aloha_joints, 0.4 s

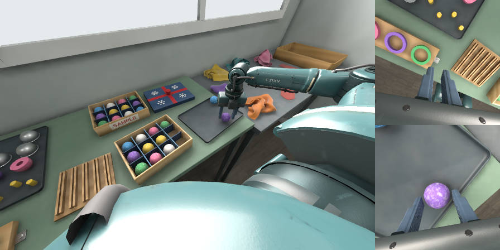R joints 80 81 -90 108 -95 82 -119, 386 -417 38, -1 -1 -100, -56 -83 1, 52. L joints 126 78 -106 112 -76 105 -126, 370 379 224, 0 0 -100, 33 -94 0, 15. Torso joints 411. Base. Head -29 48. Camera 98 -39 457, 58 -33 -74, -49 -87 0
[2.198, 1.357, -1.856, 1.949, -1.323, 1.830, -2.199, 0.13, 1.389, 1.418, -1.564, 1.882, -1.650, 1.432, -2.081, 0.47, 0.411, 0.000, 0.000, 0.000, -0.514, 0.837]

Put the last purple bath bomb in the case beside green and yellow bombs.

[2.198, 1.357, -1.856, 1.949, -1.323, 1.829, -2.199, 0.13, 1.377, 1.415, -1.569, 1.877, -1.658, 1.414, -2.082, 0.38, 0.411, 0.000, 0.000, 0.000, -0.512, 0.837]
